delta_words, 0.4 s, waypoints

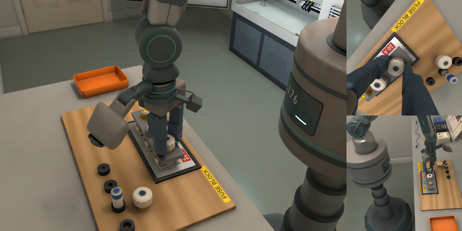R -23 491 542, 1 100 -1, -59 0 -81, 36. Camera 566, 0 60 80, 100 0 0

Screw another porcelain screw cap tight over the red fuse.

R left 9 away 14 tipaway 1 cw 51 close 10
